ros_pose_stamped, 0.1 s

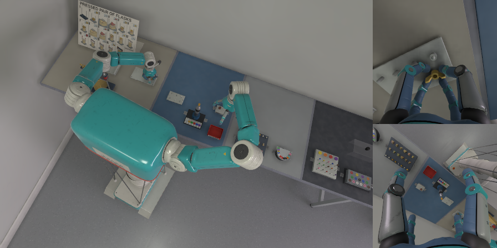R 338 -363 1281, 0 0 -100, 0 100 0, 126, tips 0 -73 123, 72 0 123, 0 72 123, -72 0 123. L 518 197 871, -2 0 -100, 48 -88 -1, 26, tips 0 20 123, 21 0 123, 0 -20 124, -21 0 123. Base. Camera -293 -350 2419, 38 10 -92, 47 -88 10
right_pose: {position: {x: 0.3378, y: -0.3633, z: 1.2814}, orientation: {x: 0.000, y: -1.000, z: 0.000, w: 0.000}}
right_gripper: {position: 0.1261}
right_thumb: {thumb_x: 0.0000, thumb_y: -0.0726, thumb_z: 0.1232}
right_index: {index_x: 0.0724, index_y: 0.0000, index_z: 0.1233}
right_middle: {middle_x: 0.0000, middle_y: 0.0724, middle_z: 0.1233}
right_ring: {ring_x: -0.0724, ring_y: 0.0000, ring_z: 0.1233}
left_pose: {position: {x: 0.5182, y: 0.1971, z: 0.8708}, orientation: {x: -0.969, y: -0.247, z: 0.010, w: 0.002}}
left_gripper: {position: 0.0265}
left_thumb: {thumb_x: 0.0000, thumb_y: 0.0200, thumb_z: 0.1233}
left_index: {index_x: 0.0210, index_y: 0.0000, index_z: 0.1231}
left_middle: {middle_x: 0.0000, middle_y: -0.0199, middle_z: 0.1237}
left_ring: {ring_x: -0.0211, ring_y: 0.0000, ring_z: 0.1231}
base: {forward: 0.0000, left: 0.0000, turn_left: 0.000}

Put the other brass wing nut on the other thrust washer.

right_pose: {position: {x: 0.3378, y: -0.3632, z: 1.2814}, orientation: {x: 0.000, y: -1.000, z: 0.000, w: 0.000}}
right_index: {index_x: 0.0723, index_y: 0.0000, index_z: 0.1233}
right_ring: {ring_x: -0.0723, ring_y: 0.0000, ring_z: 0.1233}
left_pose: {position: {x: 0.5180, y: 0.1971, z: 0.8701}, orientation: {x: -0.969, y: -0.247, z: 0.011, w: 0.002}}
left_gripper: {position: 0.0173}
left_thumb: {thumb_x: 0.0000, thumb_y: 0.0150, thumb_z: 0.1233}
left_index: {index_x: 0.0159, index_y: 0.0000, index_z: 0.1231}
left_middle: {middle_x: 0.0000, middle_y: -0.0139, middle_z: 0.1237}
left_ring: {ring_x: -0.0161, ring_y: 0.0000, ring_z: 0.1231}
